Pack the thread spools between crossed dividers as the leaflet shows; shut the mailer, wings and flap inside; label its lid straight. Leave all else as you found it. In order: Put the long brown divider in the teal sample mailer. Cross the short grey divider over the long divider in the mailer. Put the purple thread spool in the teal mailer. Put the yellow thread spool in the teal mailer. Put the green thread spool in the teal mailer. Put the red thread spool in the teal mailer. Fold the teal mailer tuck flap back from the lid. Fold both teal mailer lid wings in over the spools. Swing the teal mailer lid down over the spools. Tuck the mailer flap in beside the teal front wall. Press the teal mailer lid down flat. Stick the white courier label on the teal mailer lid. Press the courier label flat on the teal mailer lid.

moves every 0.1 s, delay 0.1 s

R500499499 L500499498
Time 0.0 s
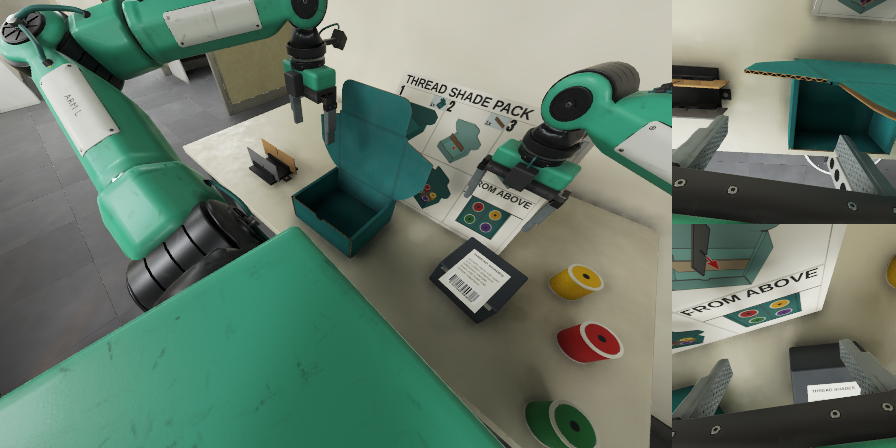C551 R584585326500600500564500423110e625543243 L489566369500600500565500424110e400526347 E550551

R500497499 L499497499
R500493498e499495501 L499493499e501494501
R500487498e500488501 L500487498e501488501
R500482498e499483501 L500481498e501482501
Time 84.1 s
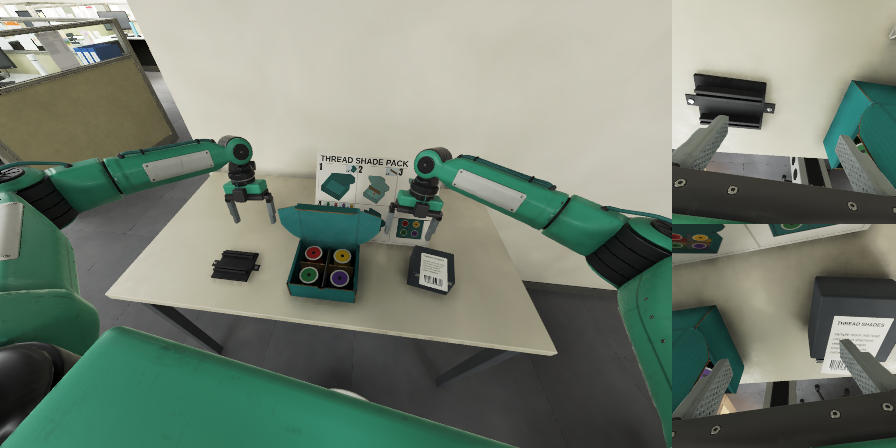C546 R553625356486596476599511488110e621570297 L440624368507596473599490488110e373560316 E514546

R494499495 L507499494
R496499493 L504499493
R497499491 L503499490
R497499490 L502498488
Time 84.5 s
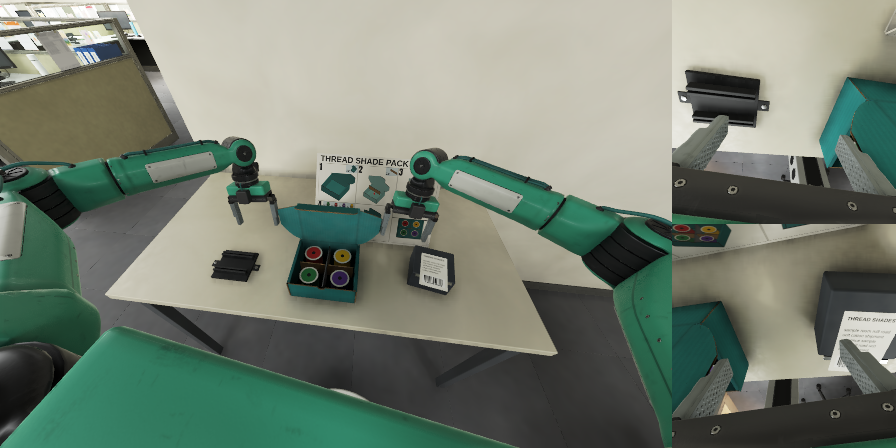C546 R550625354486596476599511488110e621570297 L442624366507596473599490488110e372560315 E514546

R495499488 L503498487
R493499485 L505499485
R490499483 L508499482e499497499
R486499483 L511499479
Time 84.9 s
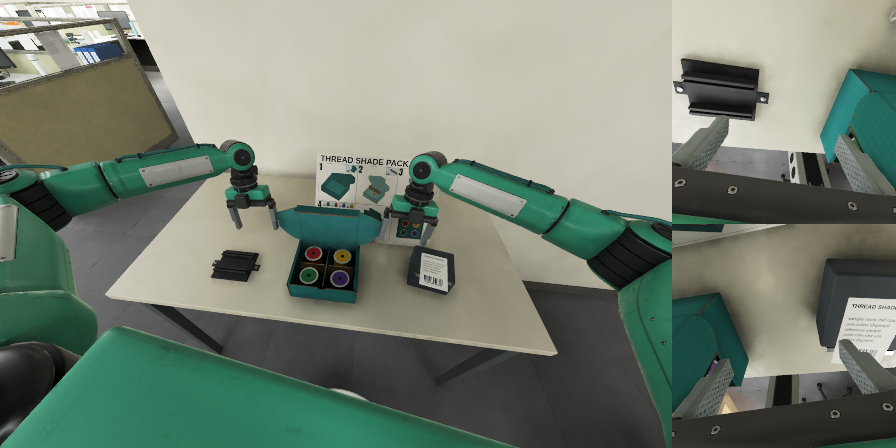C546 R549625348486596476599511488108e623571296 L443624360506596473599490489108e370560313 E514546

R481499484 L516498479
R479500486 L518500481
R477501490 L521500485
R475501493 L524500488
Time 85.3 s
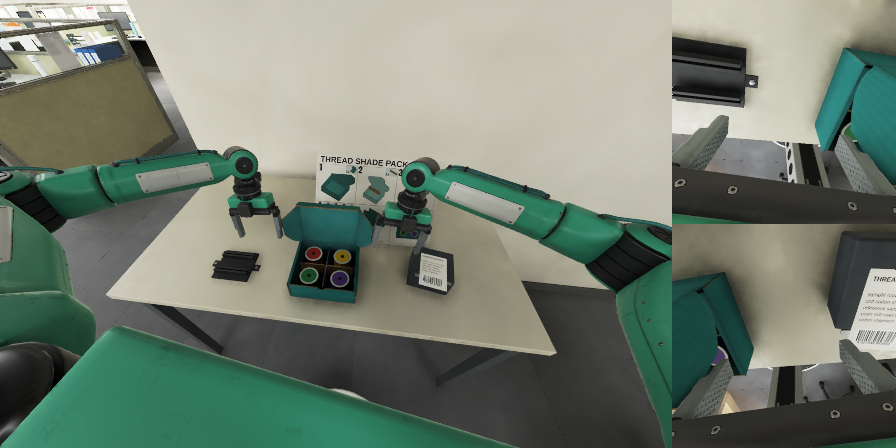C546 R541626343486596476599511488109e620573298 L449625353507596473599490488110e370561314 E514546

R475500497e482500512 L525499492
R479499500e484497511 L521499495
R495499499 L506499497
R512499497 L489499500e496497496
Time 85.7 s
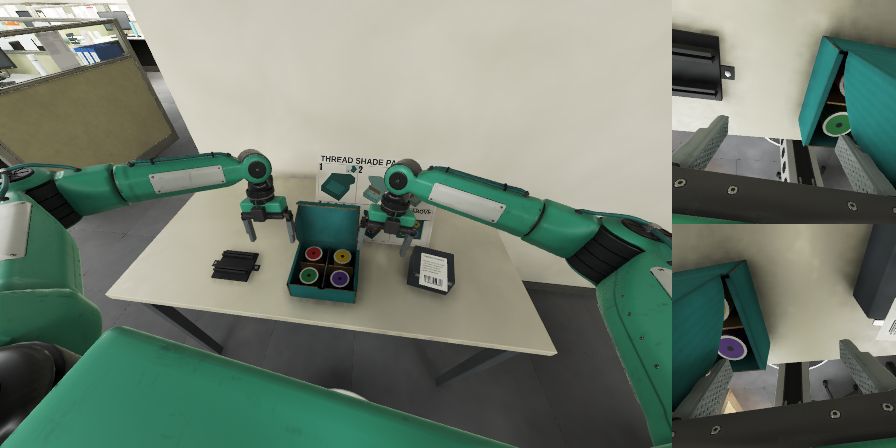C546 R531625342486596476599511488110e615571300 L458624350507596473599490488110e374561317 E514546

R525499499 L478498505
R530499503500500500460 L473498510
R527499507500500500460 L472499513
R519499509499500500460 L475499515
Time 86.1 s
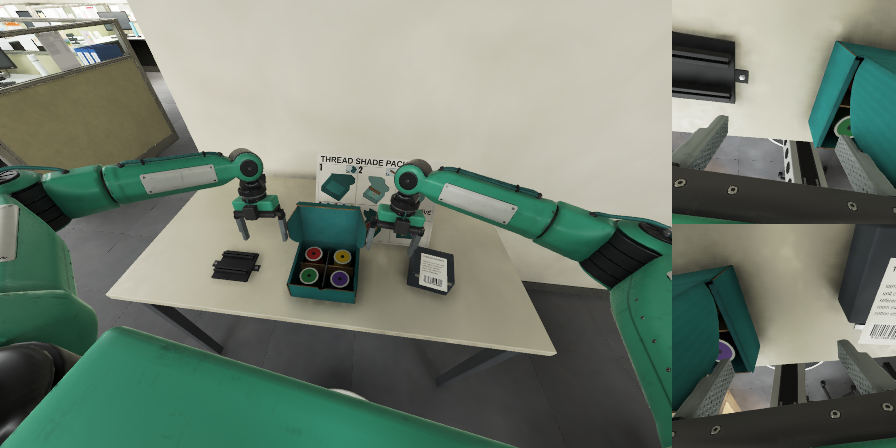C546 R542626343486596476599511488084e622571297 L447625353507596473599490488110e369560313 E514546

R508499510494501500460 L487499512494499502500
R498498509488502500463 L500498508488498503500
R489499510484503499500 L508499507485497504500
R483499512483503499500 L510498506484497505500
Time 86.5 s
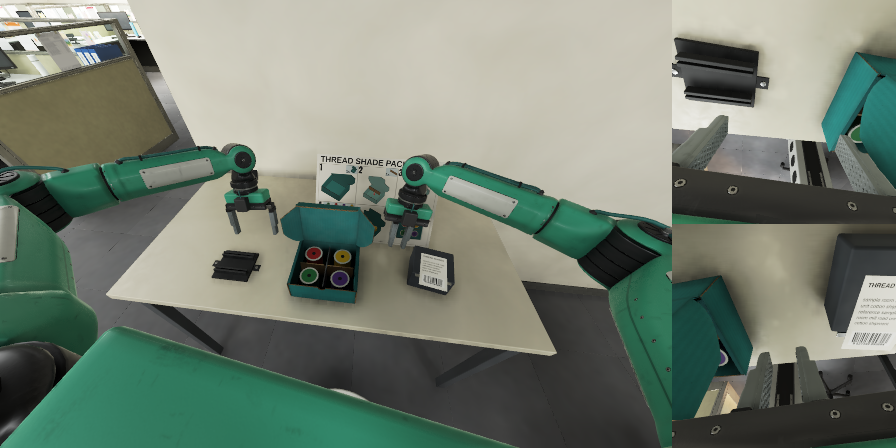C546 R544626348485592464598510485020e614572301 L443624358505592462599491491110e374562318 E514546

R479498511484503499500 L511497505484497506500e531502526
R478497510485503498500e455496521 L512497505486497506500e532501523
R481497508487502498500e458492517 L511497504488498505500
R486497506491501499500e465496513 L509497502491499503500
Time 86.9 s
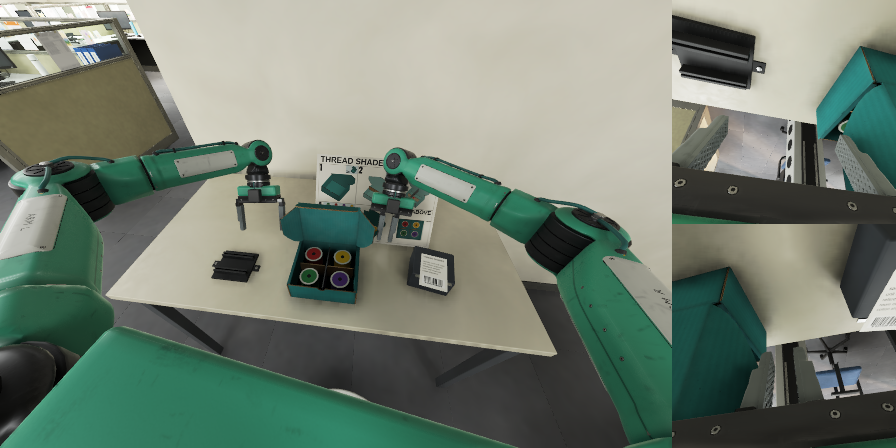C546 R534625353485581443598503479020e596571309 L448623361500581442600498497110e386562327 E514546

R492498503495501500500 L506498500495499502500
L502498499
hold
hold
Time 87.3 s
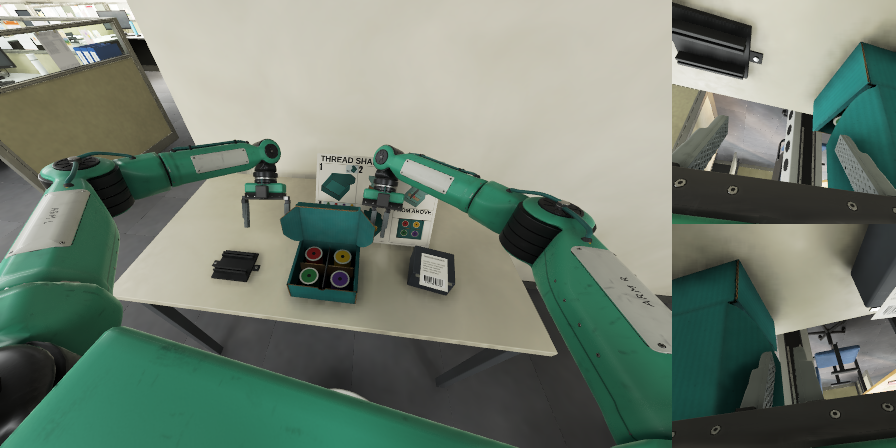C546 R531625354485577438597501477020e592571310 L450623362499577436600500498110e389562328 E514546

R497498498499500500500 L504499497499500500500
R494498498498500500500 L507499496497500500500
R491498497497499500500 L510498495496500500500
R489498496497499500500e485498503 L512498493497500500500
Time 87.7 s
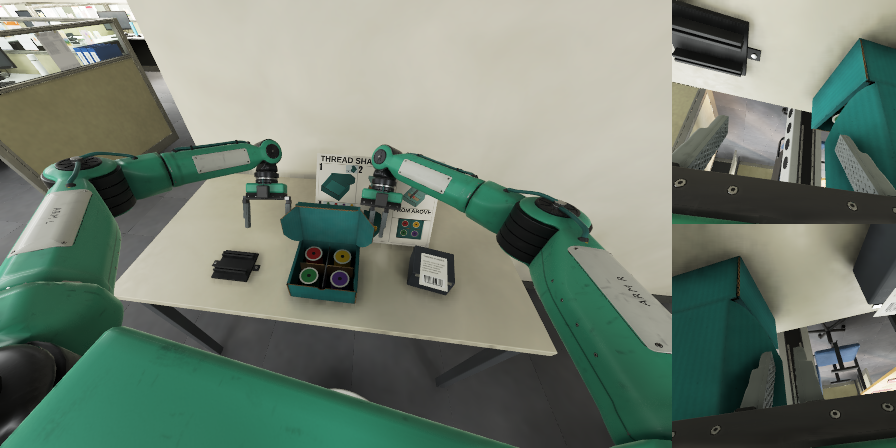C546 R530624354485576436597500477020e589571311 L451623361499575434600500498110e391563330 E514546

R488499495500500500500e489494504 L512498491
R489499494503500500500e496494502 L511499491503500500500
R490501492506500500500e505493499 L510501491507500499500
R493502491510501499500 L507503490510500499500
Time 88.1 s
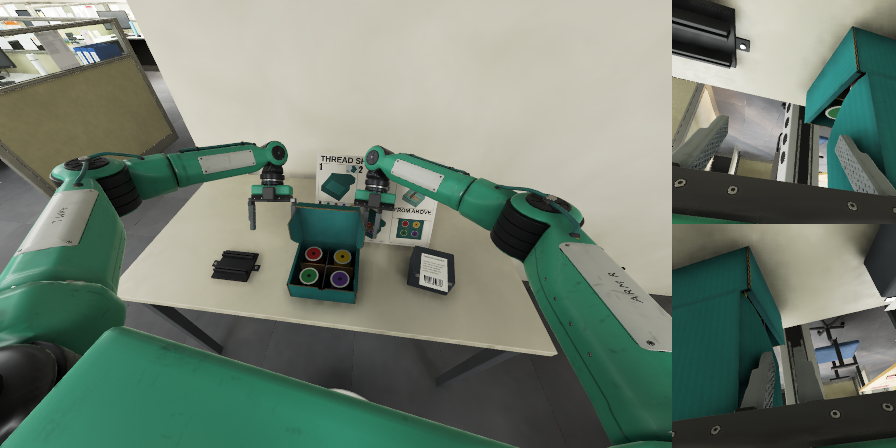C546 R524624352486577437598500479020e588568312 L456623358499576435600500498110e390563329 E514546

R495504491513501499500 L504504490513499499500
R496505490515500499500 L502506489515500498500
R498506490516500498500 L501507490516500498500
R498506490516500498500e519499493 L501507490516500498500
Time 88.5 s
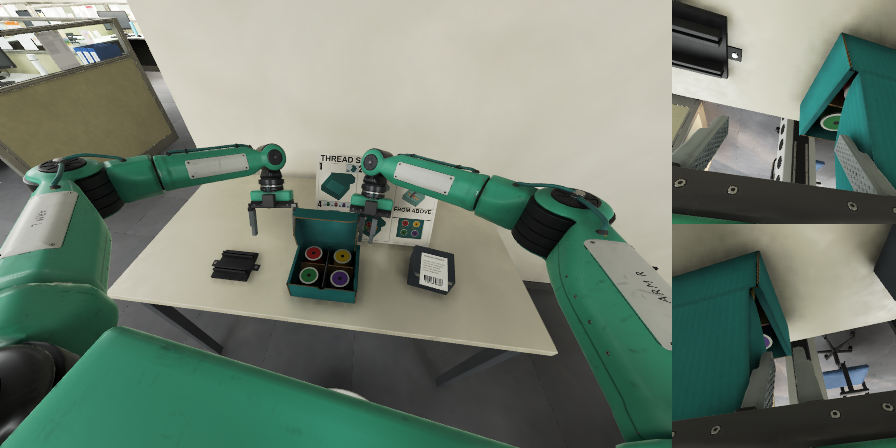C546 R522626349488588454598502478019e598564310 L457625354501587451600498498109e382562324 E514546

R499507491516500498500e516501494 L501508491516500498500
R498507492516500499500 L500508491516500498500
R498508492516500499500 L500508491516500498500
R499508492516500498500 L501508492516501499500
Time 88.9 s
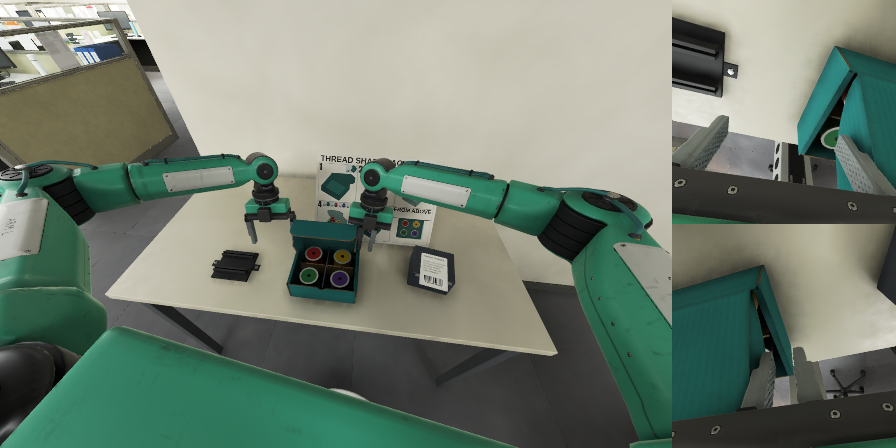C546 R522629345490597476598505479019e605564307 L456629351504596474600496498109e374561317 E514546

R499509492516499498500 L501509493516501499500e488498489
R500508493516499498500 L500509494516501499500
R500508494515498497500 L500508495516503500500
R501508495515497495500 L499508497516504501500
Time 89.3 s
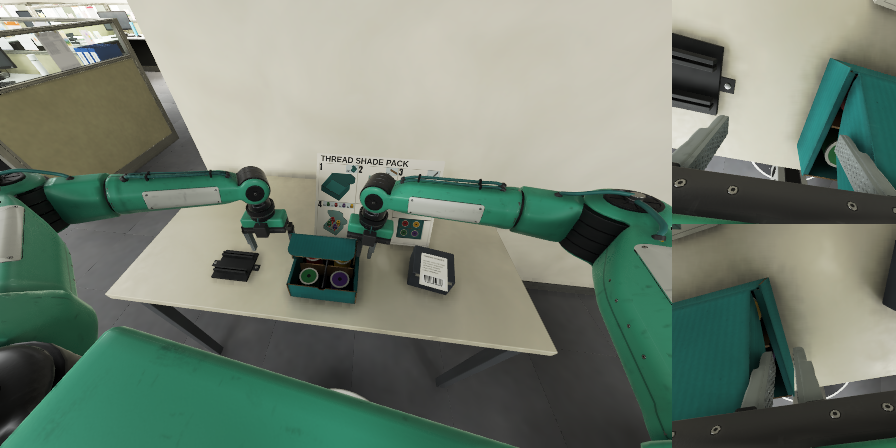C546 R522633343494600500598506481020e609562305 L456633349505600498600495496109e369561312 E514546

R501509496515496494500 L499508497516504502500
R501509496514496495500e496495502 L499507498515503502500
R501507497512498496500 L500505498512503502500
R501505498509498497500 L500503499509502501500
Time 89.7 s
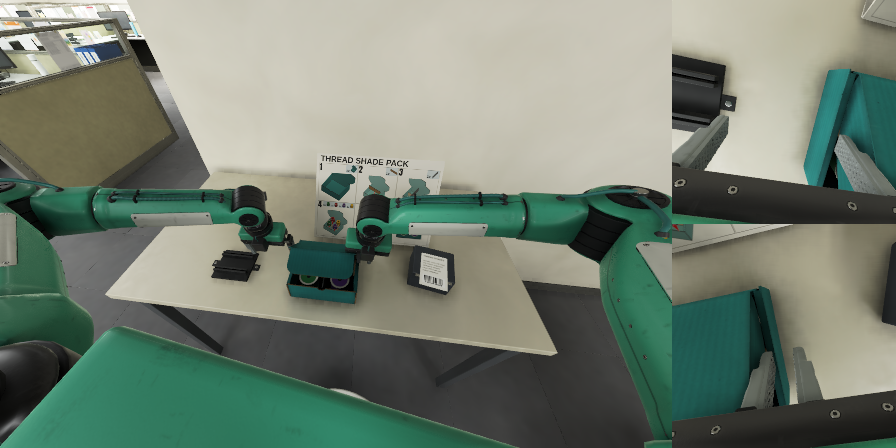C546 R522637341501598521599502488020e609560306 L455637348503598520600499490110e367563310 E514546

R500502499505499498500 L501501499505501501500
R500500499 L501500499
hold
hold
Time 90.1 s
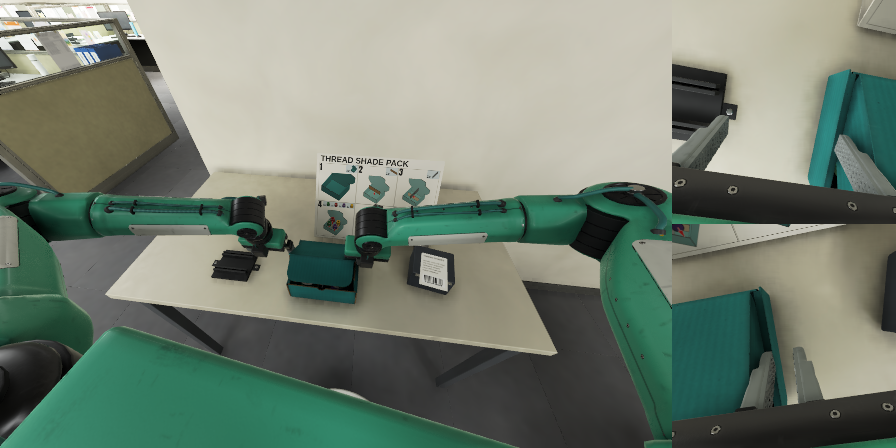C546 R522638341503596527599500489020e608560306 L455638348502597526599501489109e367564309 E514546

L497494504498502500500
L494488510496505499500
L495482519493508499500
L500478525489511498500
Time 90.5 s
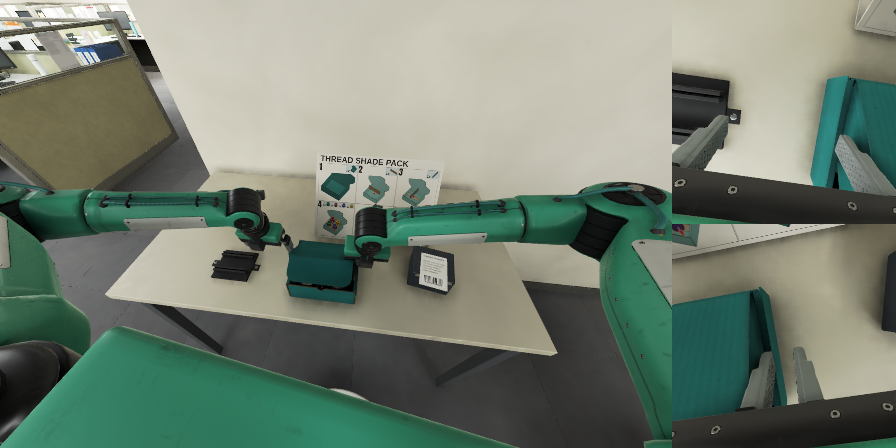C546 R522638341503596527599500489020e608560306 L453633353505598520598498482110e366561309 E514546

L511480523488514497500
Re500501500 L522486516489514496500e520494522
L534494507489513495500e526497527
L542500500489514494500
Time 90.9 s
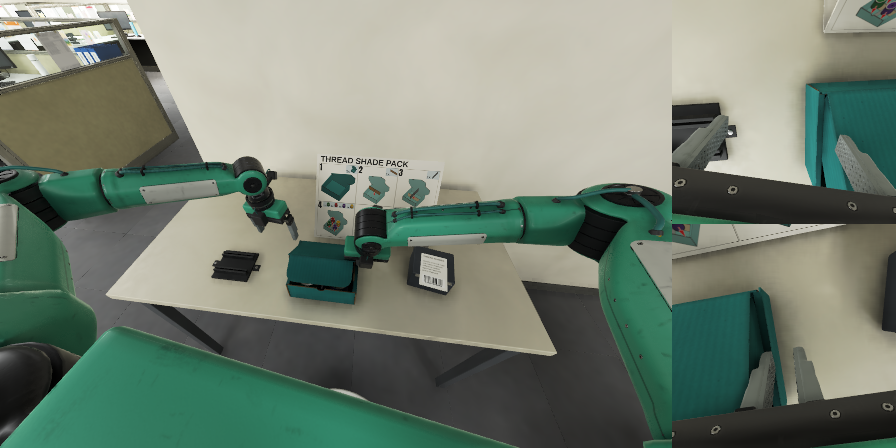C546 R522639341503596527599500489020e608560306 L462628360513599500592487463110e374559317 E514546

L546503497490514494500
L547502497490513494500
L546502497490513494500
L546502497490513493500
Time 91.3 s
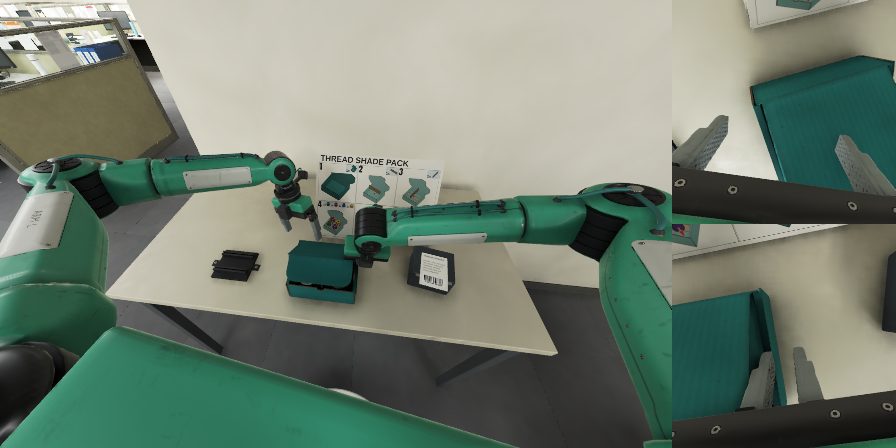C546 R522638341503596527599500489020e608560306 L482629360520596480581472448110e389563329 E514546

L545502497490513493500e541511522
L542504496490512494500e542510520
L529511496493509496500e532514513
R501499498 L515519495497505498500e516514505
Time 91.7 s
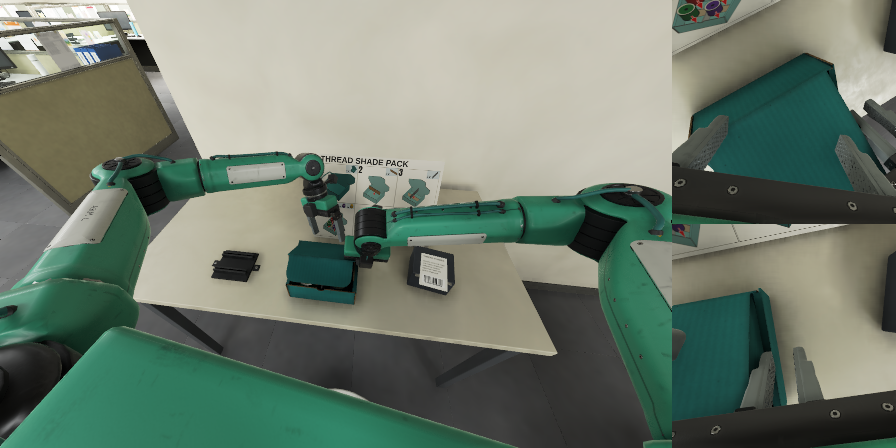C546 R522638341503596527599500488020e607560306 L499632359523590463568458440110e404568336 E514546

R504493495 L505517495e506510501
R508485490 L500511495
R510473482500500500500e513482493 L500504497e501502500
R508464474499500500480e514477492 Le502503500
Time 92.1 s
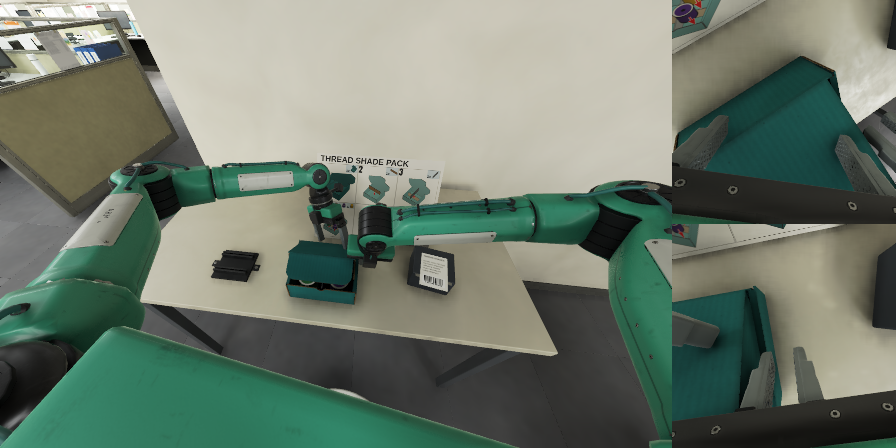C546 R525632337503596527599500489020e612556304 L500637358524589462566456439110e406571337 E514546

R504459471499500500500e511476493
R497461470498500500500e505478496
R481472472498500500500e486485506
R464484476498500500500e468493516
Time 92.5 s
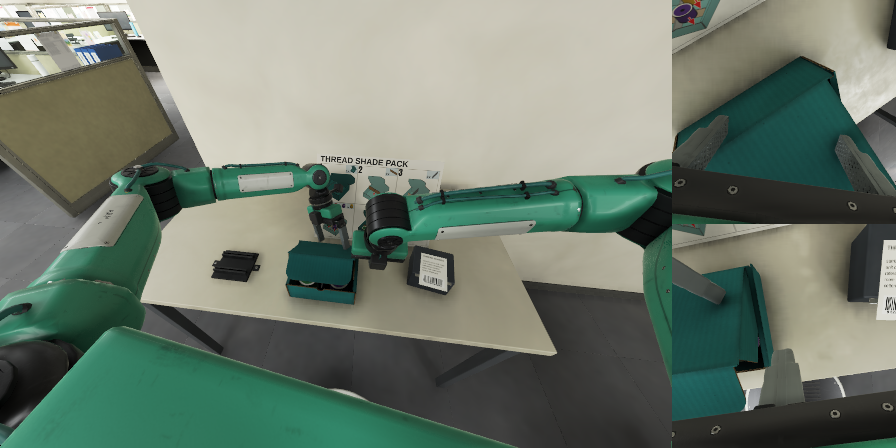C546 R524618326502597525599501489000e614548302 L500637358524589462566456439110e405572337 E514546

R453496483e456501521
R449506489499500500500e450507521
R450510492499500501500e450508517
R452509493499500501500
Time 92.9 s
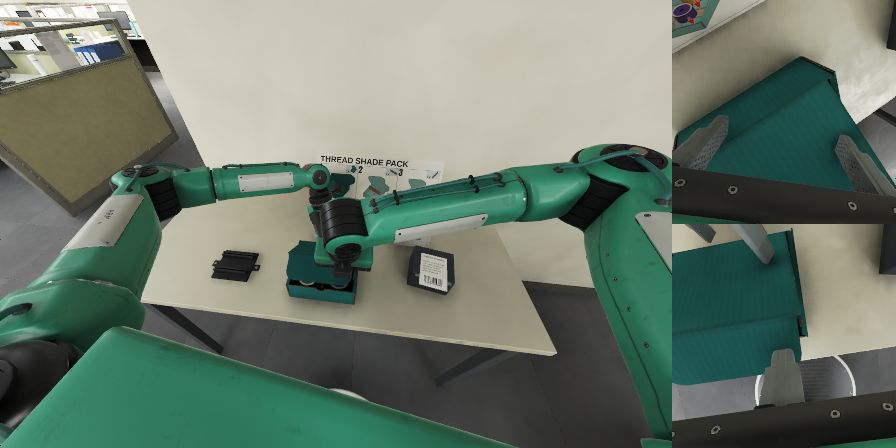C546 R501618319502597523599500489000e591547311 L500637358524589462566456439110e406572337 E514546

R459508493
R467506494499500500500
R478504496
R487502497
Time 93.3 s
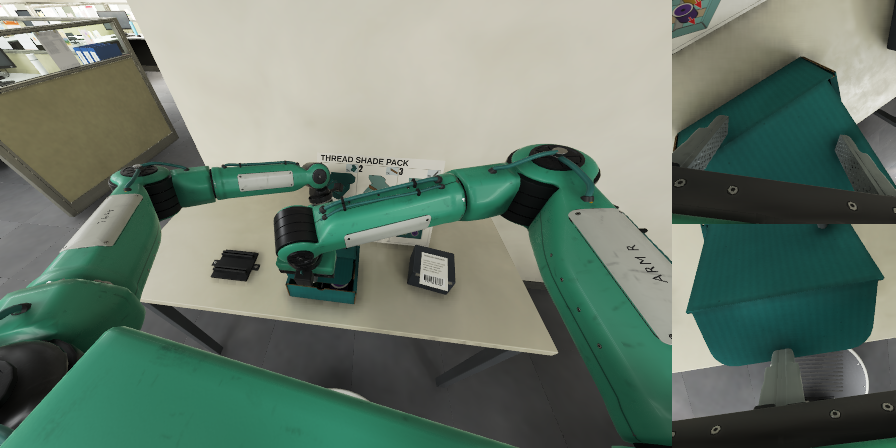C546 R486620317503598521599500488000e576550315 L500637358524589462567456440110e406571337 E514546

R495501498
hold
hold
hold
R500500502500500501500 L500500498
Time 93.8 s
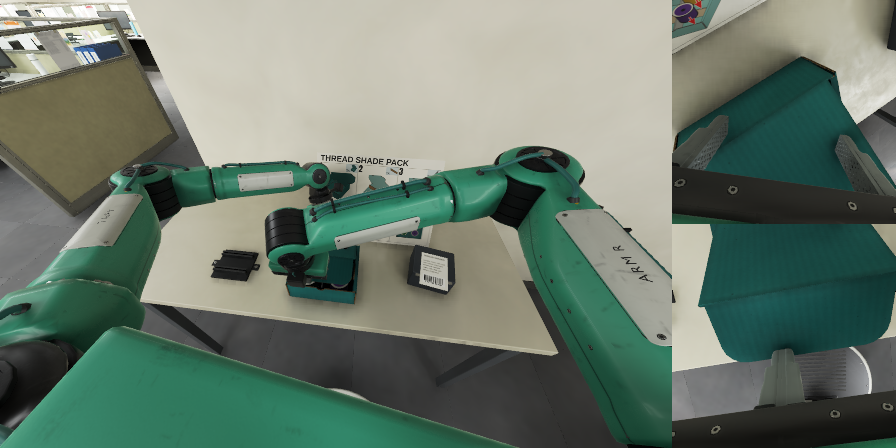C546 R485621317502598521599500488000e574551315 L500637358524589462567456439110e406571337 E514546

R500503505 L500500497
R501508506 L500501497500501500500
R501511505
R502512506
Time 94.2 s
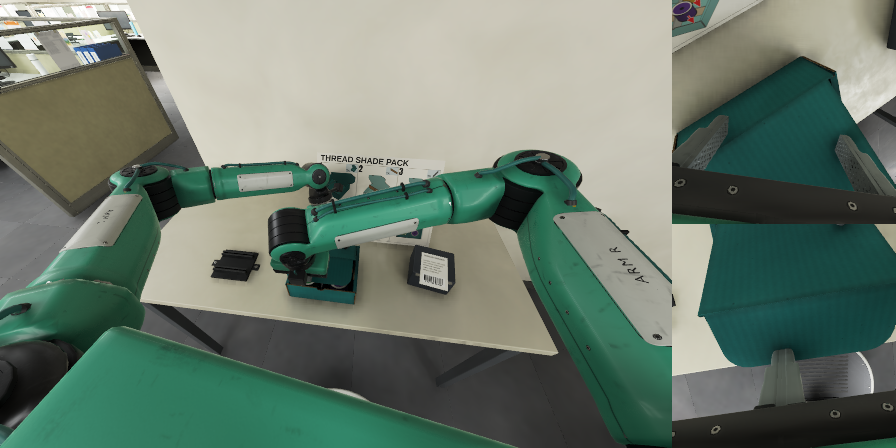C546 R485624320502598521599501488000e575553315 L500637357524589461566456439110e405572337 E514546

R502512507 L500501498
R502511508 L500502498
R502512508 L500503498
R502512507 L500506499
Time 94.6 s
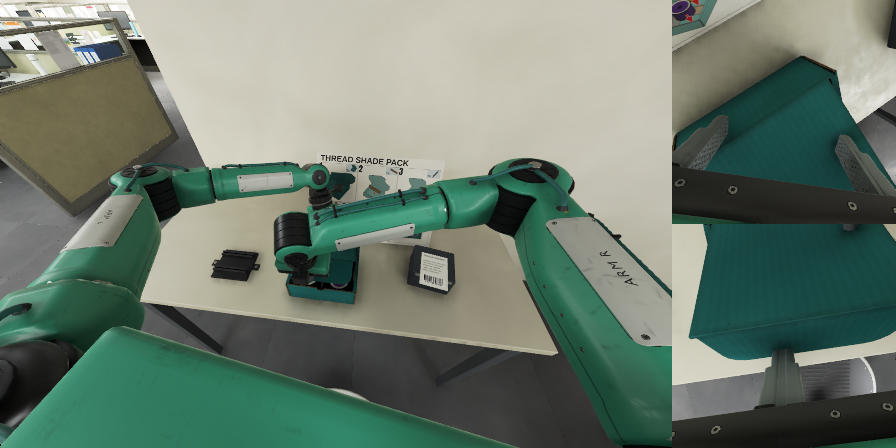C546 R485630323502598521599501488000e575556315 L500637357524589461566456439110e405572337 E514546

R501513504 L500508499
R501514500e499506500 L500508499
R501514497 L500508500
R500511495 L501508500
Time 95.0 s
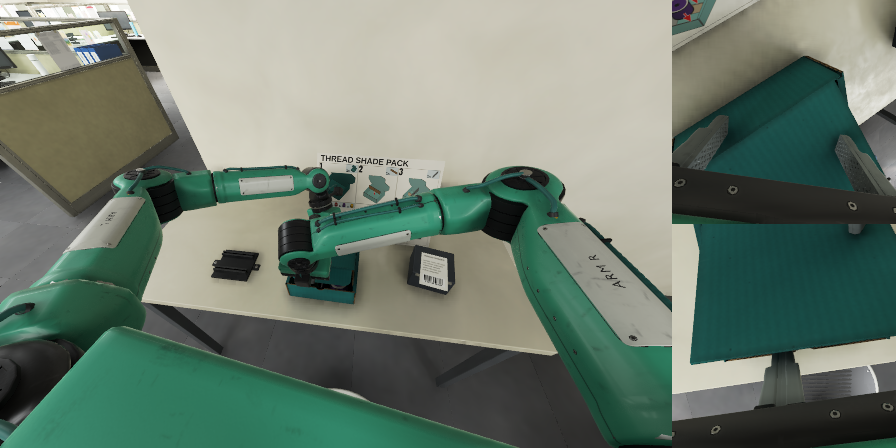C546 R485636324502598521599501488000e574560315 L500641357524589461566455439110e406574337 E514546

R499509494 L501507499
R500506494 L501505499
R500503494 L501504499
R500499491 L501505500
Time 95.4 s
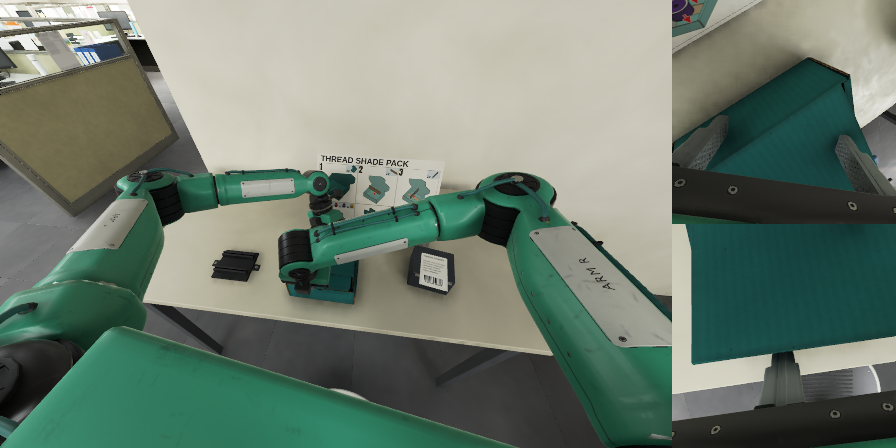C546 R485639322502598521599501488000e574562315 L500643357524589461566455439110e406575336 E514546

R499497488 L500506500
R499497489 L500506499
R499498491 L500505499
L501504500
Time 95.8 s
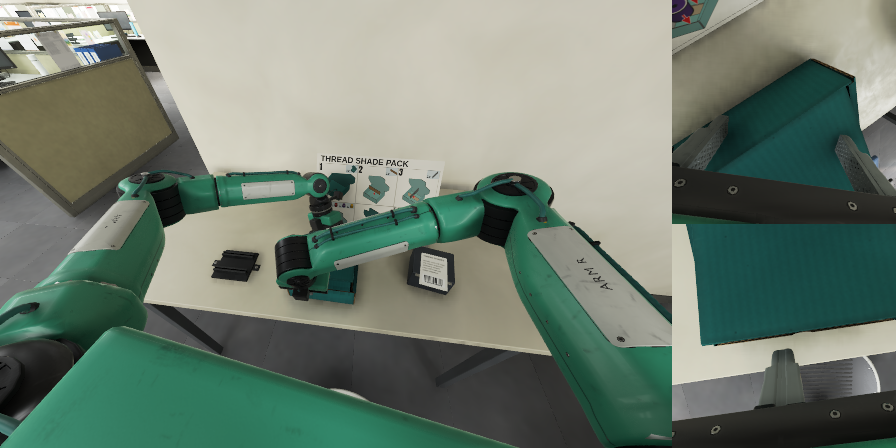C546 R484639317502598521599501488000e573562315 L500644357524589461566455439110e406576336 E514546

hold
R501499499
hold
R503498498
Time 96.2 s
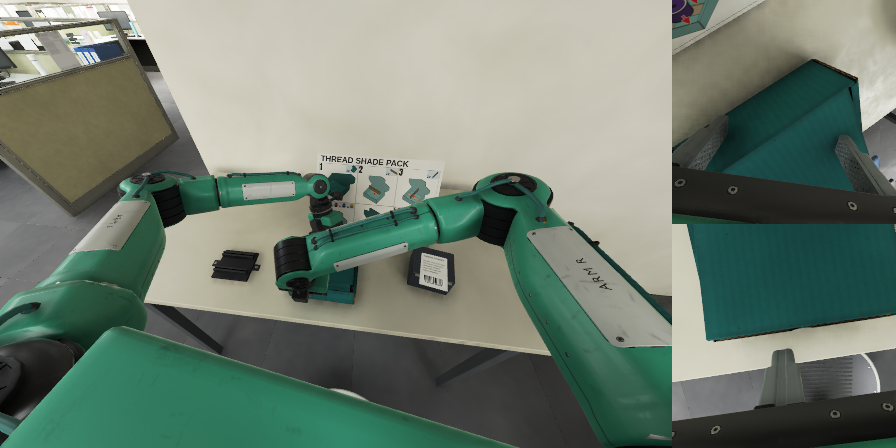C546 R484639317502598521599501488000e573562315 L500645357524589461565455439110e407576336 E514546

R510490496 L501503500
R518483494 L501506500
R528486492502495498500e523484498 L501507500
R535493492504489495500e525483496 L501507500501500501500
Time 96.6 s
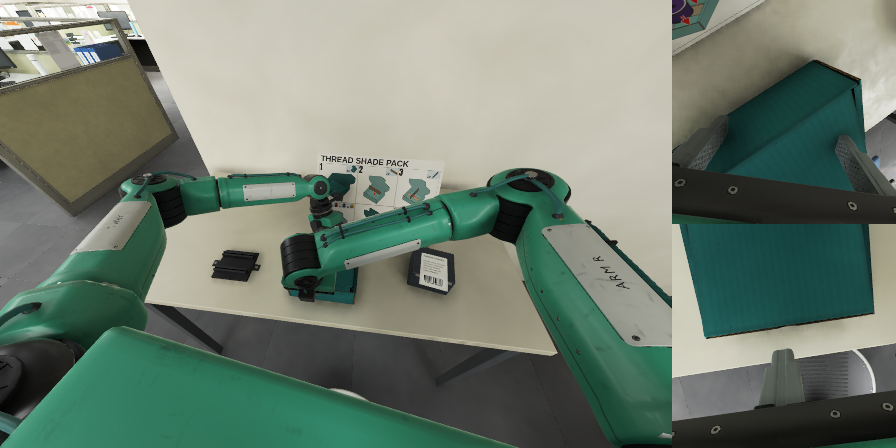C546 R492634315502597523600500491000e580558315 L500646357524589461565455439110e407577336 E514546

R536501495505486493500e524485496 L501507500
R534506498505485492528e520487496 L501507500
R533506499504485491500
R533504501504486490500 L500504500
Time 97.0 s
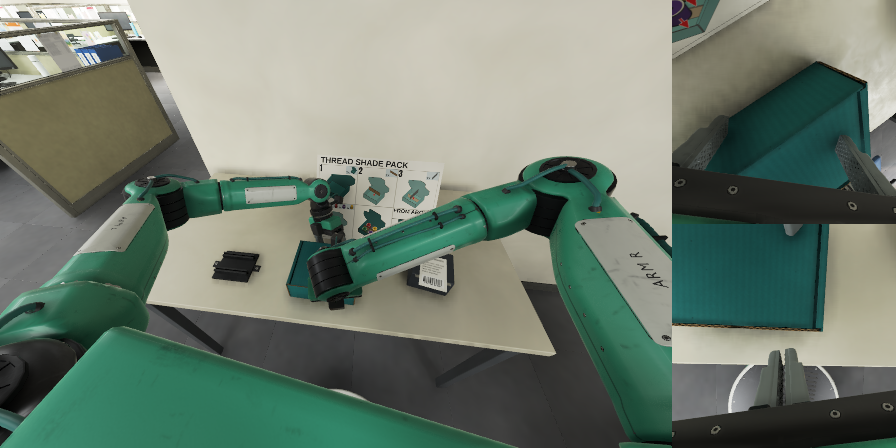C546 R507636314507595531598488514026e589552313 L500648358524588460565455439110e407578337 E514546

R534501503504486489500 L500504500502500502500
R535501503503486489500
R535501504503486489500
R534501504503486489500e513484493
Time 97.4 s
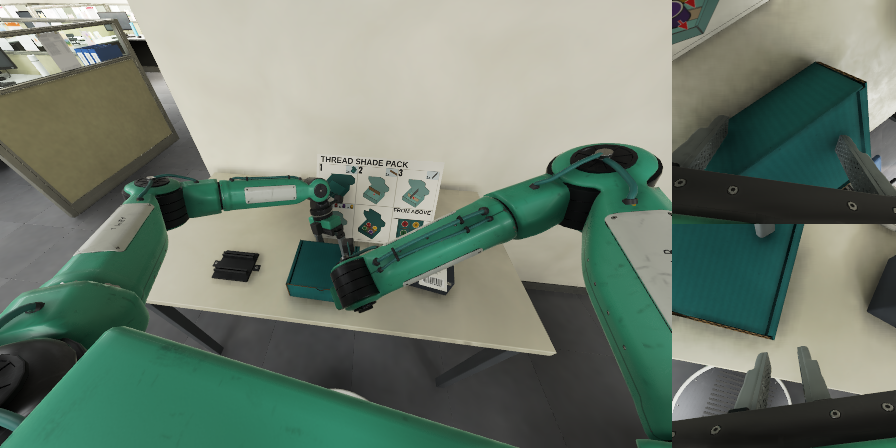C546 R521637316515591538590472533028e595546311 L500648358524588460564455438110e407578336 E514546

R534501503504486489500e512482493 Le503498502
R533500503504486489500e512484493
R534500504503486489500e513485492
R534501504503487489500e512486492
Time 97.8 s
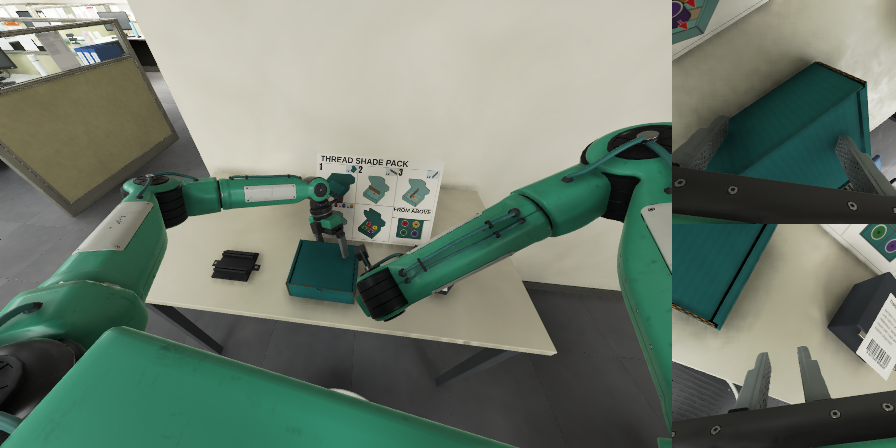C546 R536637318520586547575456549028e601538307 L500648358524589460564455438110e407577337 E514546

R534500504504487489500
R533500503504486489500e520496490
R533501503503486489500e531509487
R533501504503486489500e537517483
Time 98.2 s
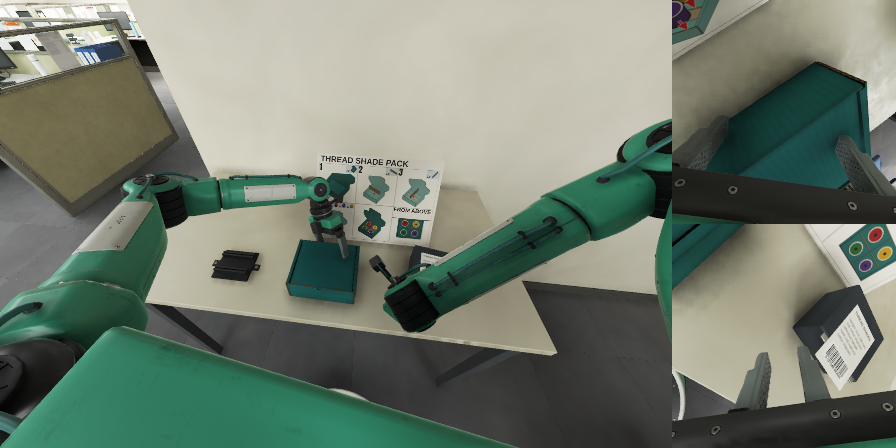C546 R550637320523580556555442560028e610537303 L500648358524588460564455438110e407577337 E514546

R533501504504486489500e540517480
R532500503504486489500e539516477
R529500502503488490500e535513477
R525500503503490492500e529510478
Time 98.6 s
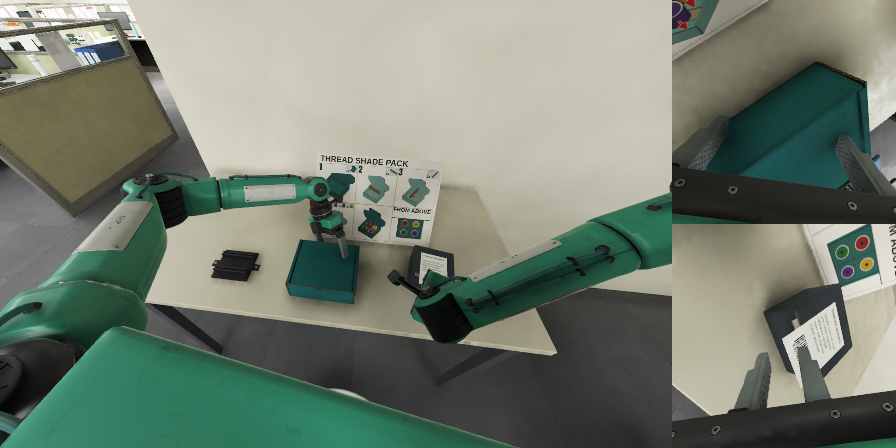C546 R564638322522573565532432566028e626543293 L500648358524589460564455438110e407577337 E514546

R517501502502493494500e521508484
R510500501501495496500e514507488
R505499500
hold
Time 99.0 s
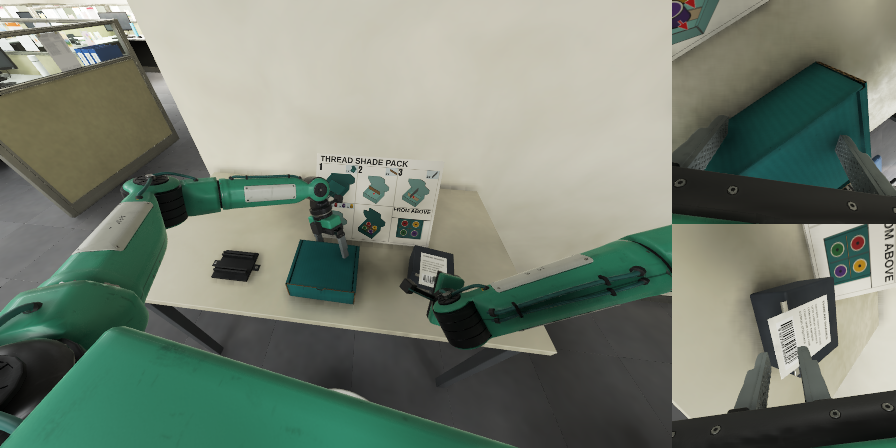C546 R569638322522570568522429567028e633546288 L500648358524589460564455438110e407577337 E514546

hold
hold
R500500500
hold
R499501501
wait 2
